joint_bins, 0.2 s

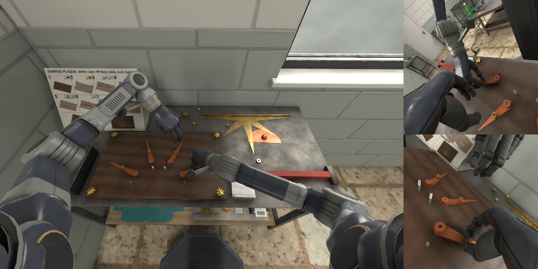R joints 43 39 -105 101 13 -54 55, 421 23 40, -1 20 -98, 92 38 7, 5, tips 15 34 124, 23 52 124, 6 57 125, -11 43 56, -22 42 51. L joints 29 67 -72 56 103 -97 -98, 499 122 142, -4 -9 -100, 55 83 -10, 30, tips 15 -24 124, 24 -69 125, 7 -69 125, -10 -40 66, -22 -39 60. Torso joints 627. Base. Head 0 53. Camera 107 1 680, 60 0 -80, 0 -100 0

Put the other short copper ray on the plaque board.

125 125 131 129 122 121 132 0 128 128 128 128 128 128 128 128 128 128 128 128 128 128 128 128 128 128 128 128 128 128 80 128 128 128 128 128 128 128 128 128 128 128 128 128 128 128 128 128 128 128 128 128
